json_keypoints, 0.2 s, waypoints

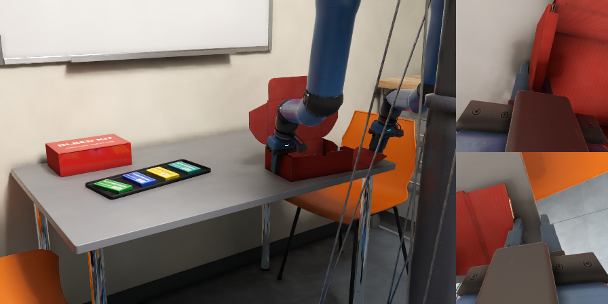R 433 -400 757, 31 -2 -95, -13 -99 -2, 29. L 495 38 753, 30 -4 -95, -13 -99 0, 13. Base. Camera -745 1088 1265, 80 -54 -27, -56 -83 0
{"right": {"points": [395.0, -397.1, 871.1, 435.8, -375.6, 757.6, 429.5, -423.7, 756.6]}, "left": {"points": [458.7, 42.6, 867.0, 492.4, 21.3, 752.6, 496.9, 54.3, 752.6]}, "base": [0.0, 0.0, 0.000]}

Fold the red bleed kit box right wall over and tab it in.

{"right": {"points": [396.2, -392.7, 885.7, 438.6, -357.4, 776.2, 432.2, -406.4, 769.3]}, "left": {"points": [457.4, 43.4, 858.3, 493.2, 27.7, 744.4, 495.9, 47.5, 744.3]}, "base": [0.0, 0.1, 0.001]}
